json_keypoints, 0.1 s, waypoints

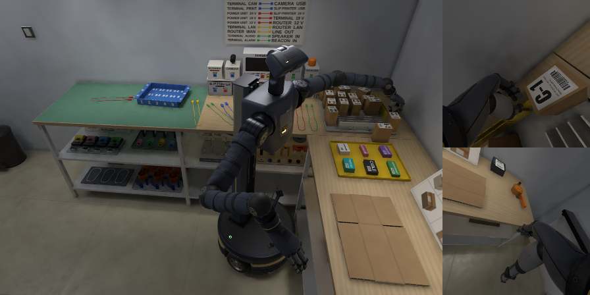R 415 -576 216, 0 0 -100, 100 0 0, 96, tips 15 -12 123, 21 106 124, 4 106 125, -13 107 122, -28 104 102. L 502 786 91, -6 11 -99, -88 -48 0, 10, tips 15 -34 124, 24 -59 125, 6 -60 125, -10 -40 66, -22 -39 60. Base. Camera 572 -1114 1091, -47 62 -62, 81 59 -3
{"right": {"points": [414.6, -575.8, 335.6, 356.6, -575.8, 215.6, 472.6, -575.7, 215.6], "thumb": [14.9, -12.0, 123.1], "index": [21.1, 105.7, 124.2], "middle": [3.9, 106.2, 125.3], "ring": [-12.5, 106.7, 121.6], "little": [-28.2, 104.4, 102.2]}, "left": {"points": [509.0, 772.7, 210.1, 488.7, 778.5, 91.0, 515.3, 792.9, 91.0], "thumb": [14.9, -34.4, 124.3], "index": [23.7, -59.4, 125.5], "middle": [6.2, -59.7, 125.5], "ring": [-9.9, -40.0, 65.8], "little": [-21.6, -39.2, 59.7]}, "base": [0.0, 0.0, 0.000]}

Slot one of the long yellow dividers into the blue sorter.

{"right": {"points": [414.9, -575.9, 335.4, 356.9, -575.9, 215.5, 472.9, -575.9, 215.4]}, "left": {"points": [507.9, 774.7, 205.4, 488.7, 778.4, 86.0, 515.9, 793.3, 86.1], "thumb": [14.9, -33.6, 124.6], "index": [23.8, -59.8, 125.6], "middle": [6.2, -59.9, 125.8], "ring": [-9.9, -40.0, 65.9], "little": [-21.4, -39.2, 59.9]}, "base": [0.0, 0.0, -0.001]}
